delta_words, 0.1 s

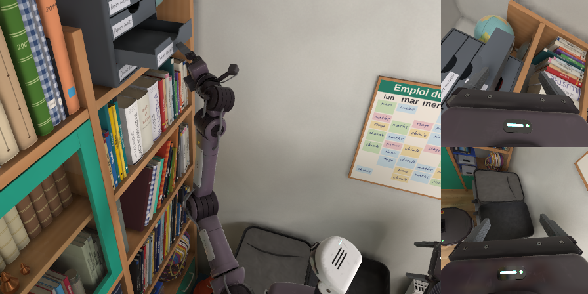R 715 1080 806, -47 67 58, 46 -37 81, 110. L -89 467 1047, -48 -10 87, 25 94 24, 110. Camera 2351, 2 60 80, 100 -3 0

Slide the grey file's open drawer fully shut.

R right 0 tipaway 0 L left 26 down 3 away 8 tipright 1
